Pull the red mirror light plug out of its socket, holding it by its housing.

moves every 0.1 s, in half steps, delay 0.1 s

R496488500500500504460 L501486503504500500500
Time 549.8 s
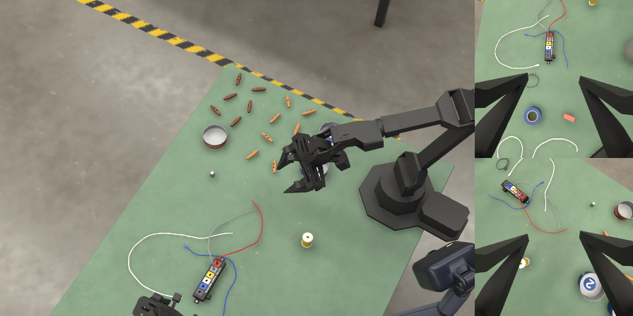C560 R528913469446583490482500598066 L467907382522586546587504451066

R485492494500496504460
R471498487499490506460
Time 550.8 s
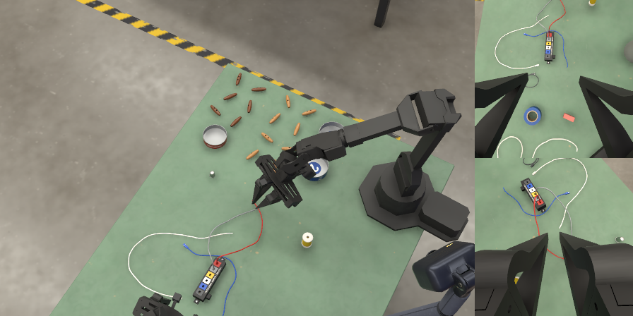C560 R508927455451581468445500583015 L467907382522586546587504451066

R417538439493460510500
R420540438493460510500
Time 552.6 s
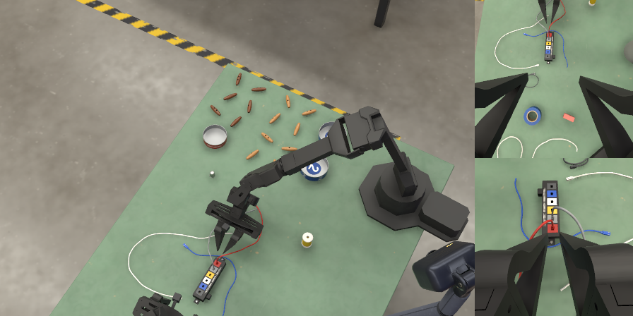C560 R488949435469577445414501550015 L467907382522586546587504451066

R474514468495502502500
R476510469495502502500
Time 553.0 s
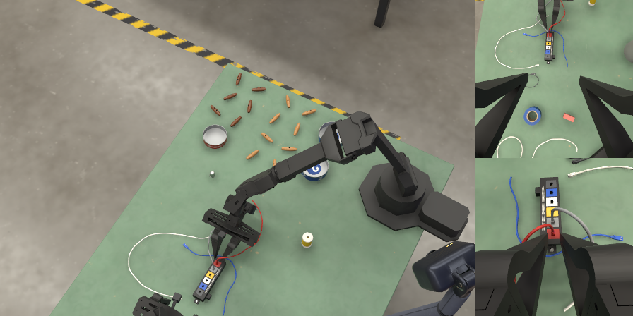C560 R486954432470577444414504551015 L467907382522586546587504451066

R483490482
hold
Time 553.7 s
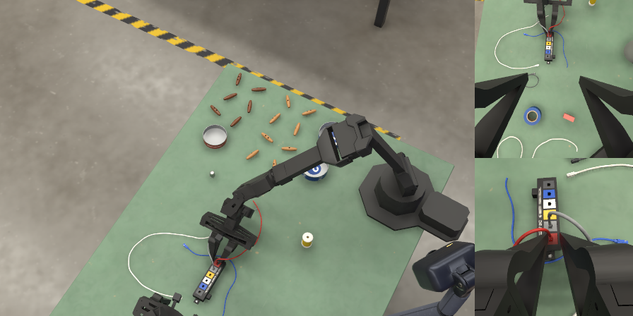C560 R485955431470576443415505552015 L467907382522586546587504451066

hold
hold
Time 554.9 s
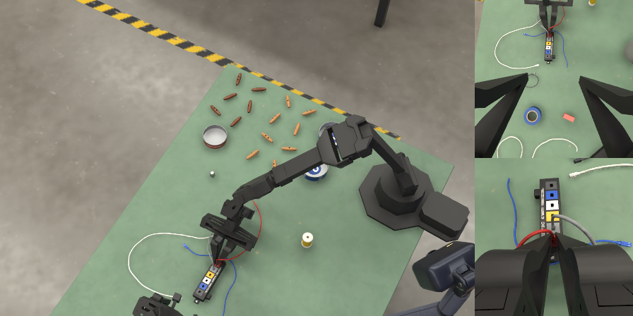C560 R485955430471577444414505551004 L467907382522586546587504451066

R488422489
R488420489
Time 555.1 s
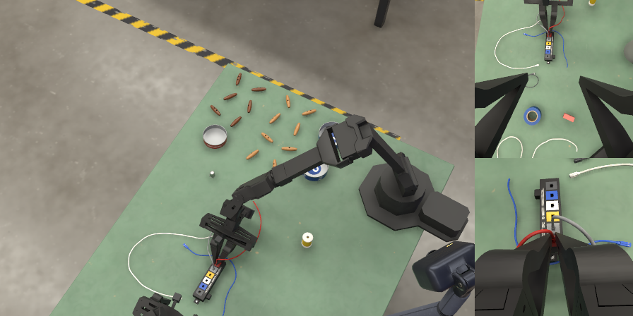C560 R485954430472578444414506551004 L467907382522586546587504451066

R488432489
hold
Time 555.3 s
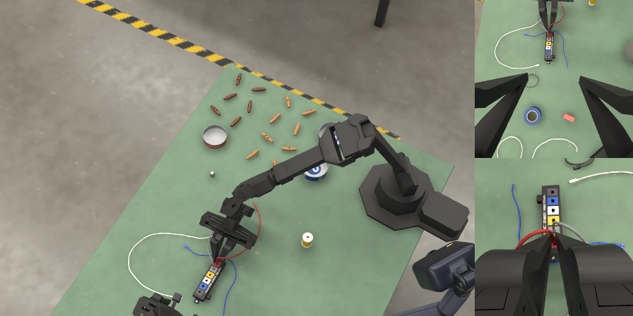C560 R485951430471577443414505551004 L467907382522586546587504451066

hold
hold
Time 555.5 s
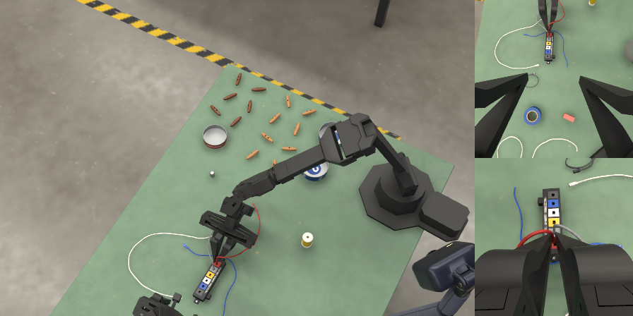C560 R485950429472577443414506551004 L467907382522586546587504451066

R499456488497500510500
R510460485
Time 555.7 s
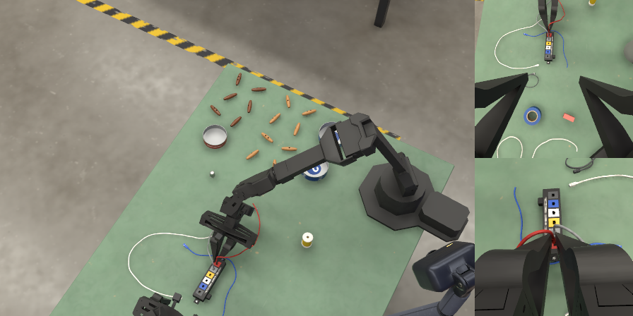C560 R485950429471577443414505551004 L467907382522586546587504451066

R527464483
R541470479
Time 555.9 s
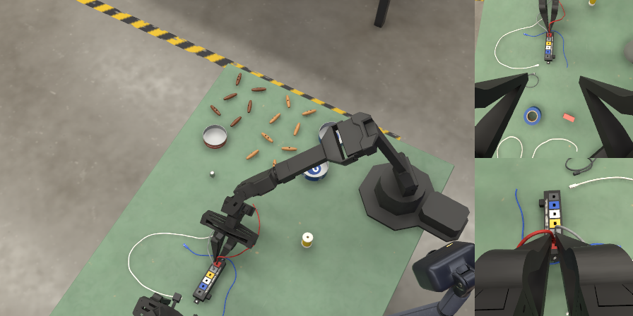C560 R487950429471577443414505551004 L467907382522586546587504451066

R548472478
R548478478
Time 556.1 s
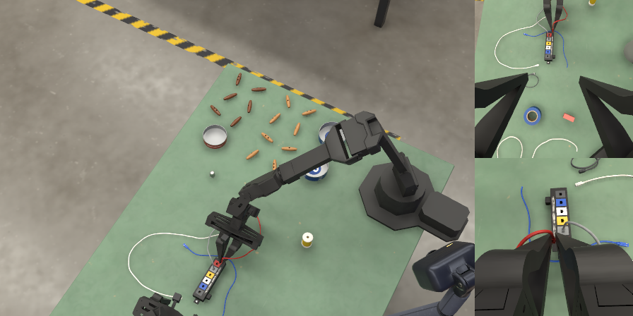C560 R491950428471577443414505551004 L467907382522586546587504451066

R545488479
R541500483499500506500
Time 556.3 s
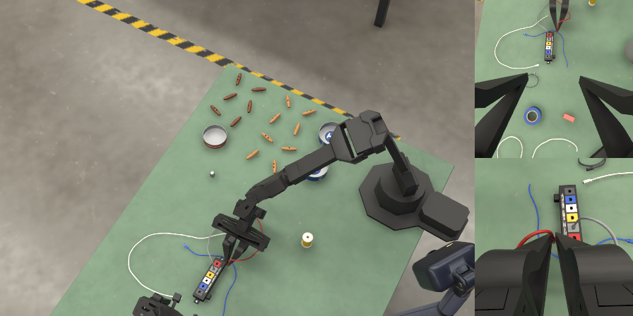C560 R495951427471577443414505551004 L467907382522586546587504451066

R530516487498500504500
R522526489499500502500
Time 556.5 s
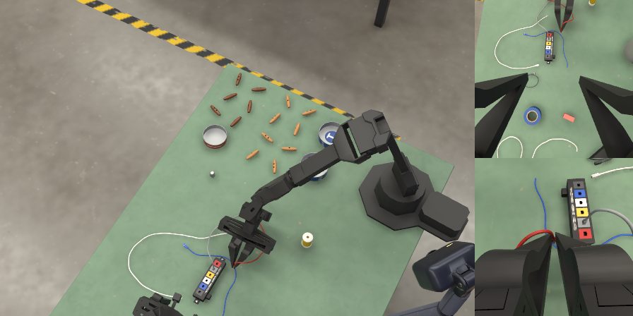C560 R498954426471577443414505551004 L467907382522586546587504451066

R511520492
R506518494
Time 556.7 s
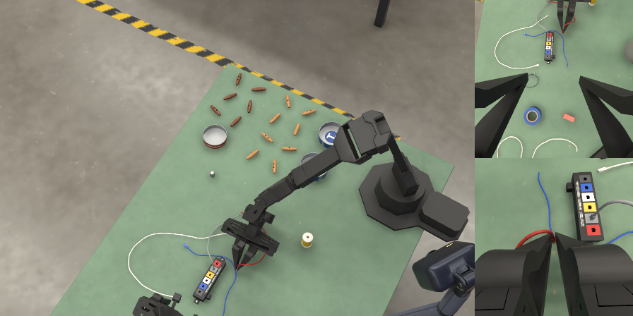C560 R499956426470577443414504551004 L467907382522586546587504451066

hold
hold
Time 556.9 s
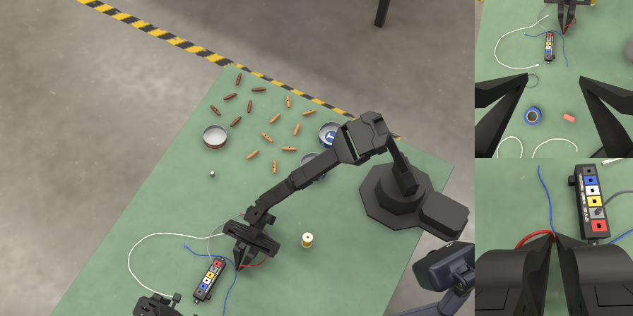C560 R500958426471577443414505551004 L467907382522586546587504451066

R499494493499500502500
hold
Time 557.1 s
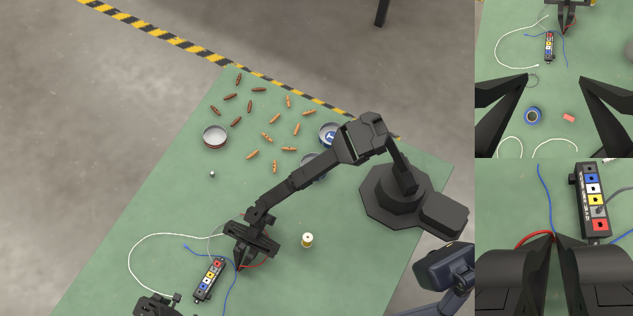C560 R500958426470577443414505551004 L467907382522586546587504451066

hold
R501492494499500502518
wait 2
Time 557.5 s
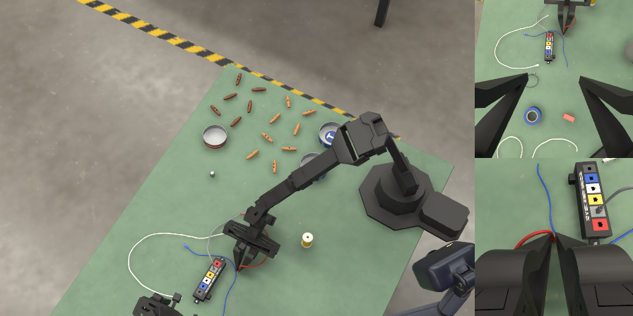C560 R500958426470577443414505551012 L467907382522586546587504451066

hold
R498488495
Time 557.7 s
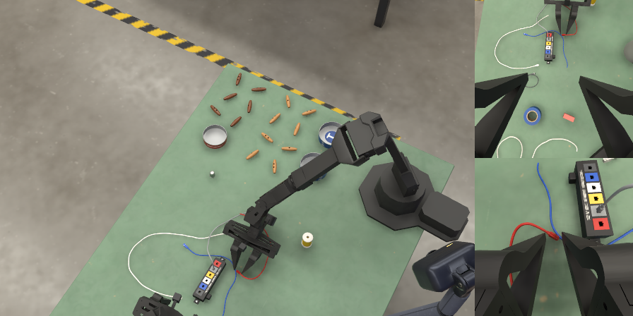C560 R500958426470577443414505551022 L467907382522586546587504451066

R499476502498500504500
R501458510
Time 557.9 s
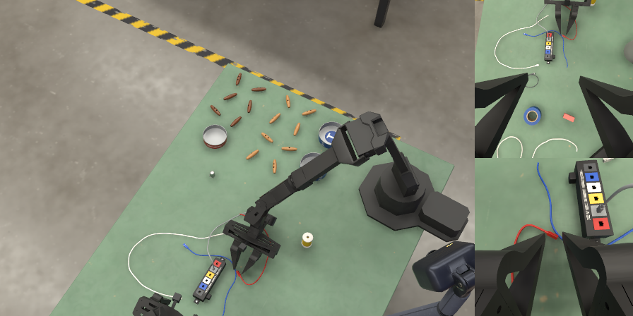C560 R500958426470577443414505551022 L467907382522586546587504451066

R508436523
R512412536
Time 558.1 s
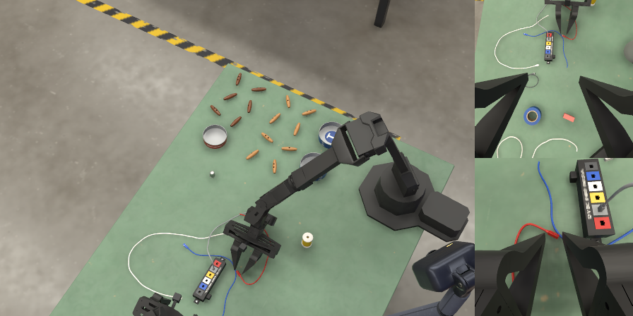C560 R501958426472577443414506551022 L467907382522586546587504451066

R516400547498502508500
R520398552
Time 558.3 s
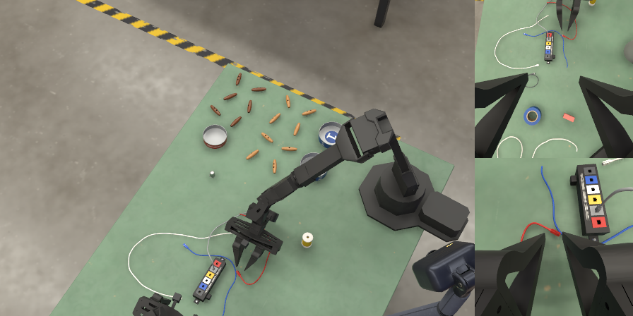C560 R502952429472577443414506551022 L467907382522586546587504451066

R522396548
R521400545
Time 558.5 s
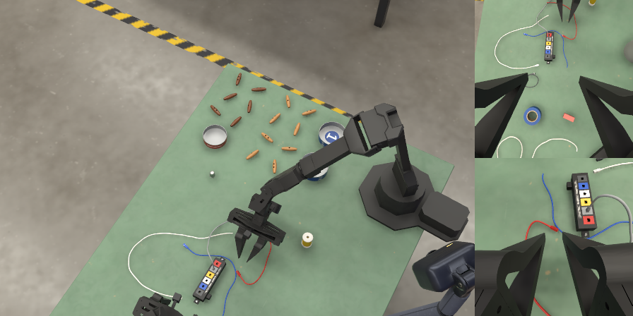C560 R504946432471577443414505551022 L467907382522586546587504451066

R513414534
R507432524
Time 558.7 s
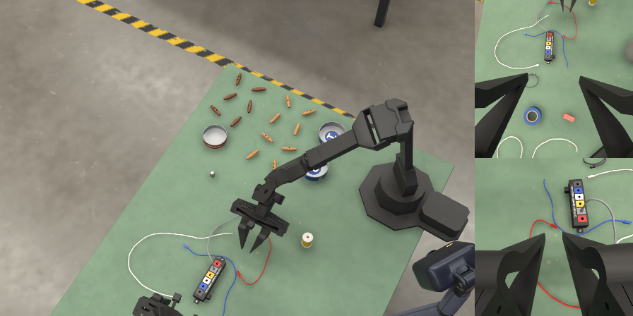C560 R506940435471577443414505551022 L467907382522586546587504451066

R502452513
hold
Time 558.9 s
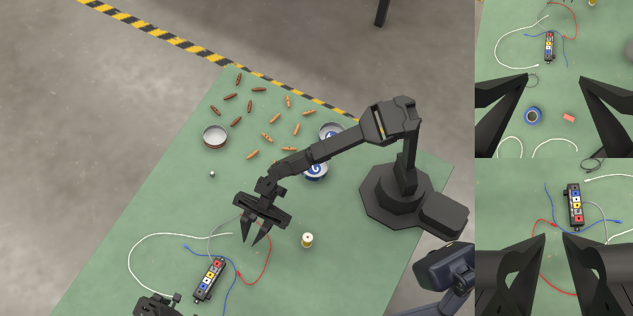C560 R507936437471577443414505551022 L467907382522586546587504451066

hold
hold
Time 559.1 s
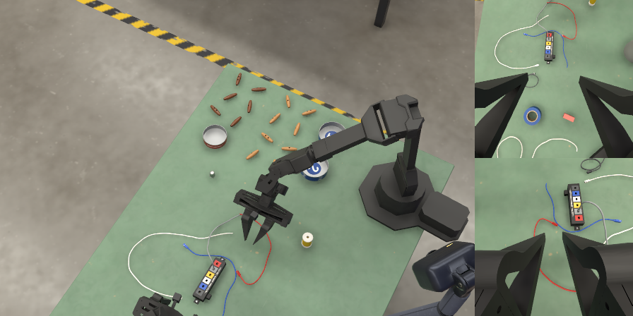C560 R507936437471577443414506551022 L467907382522586546587504451066

hold
hold
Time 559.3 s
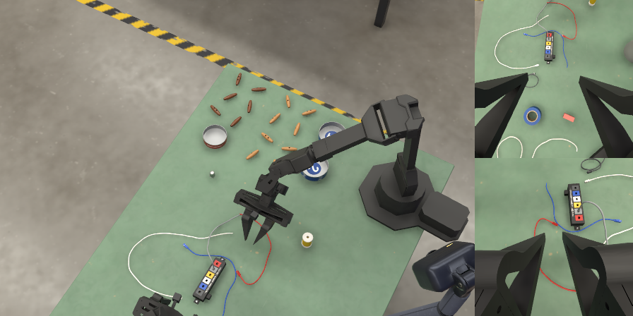C560 R507936437471577443414506551022 L467907382522586546587504451066

hold
hold
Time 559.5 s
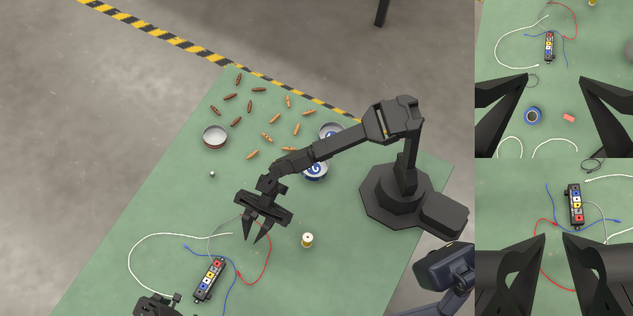C560 R507936437471577443414506551022 L467907382522586546587504451066

hold
hold
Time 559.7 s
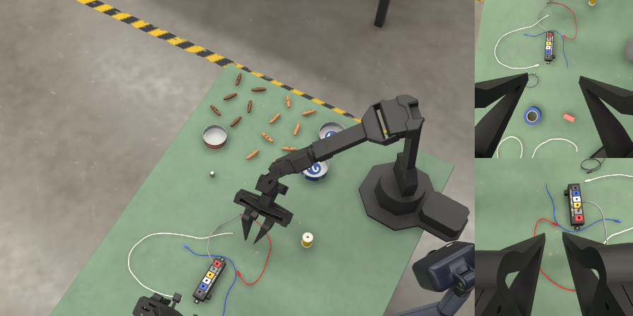C560 R507936437471577443414505551022 L467907382522586546587504451066

hold
hold
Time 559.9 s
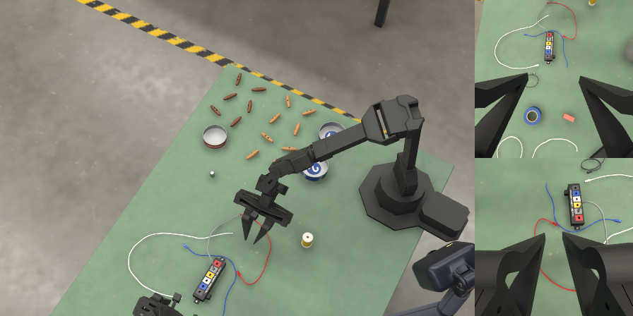C560 R507936437471577443414505551022 L467907382522586546587504451066

done
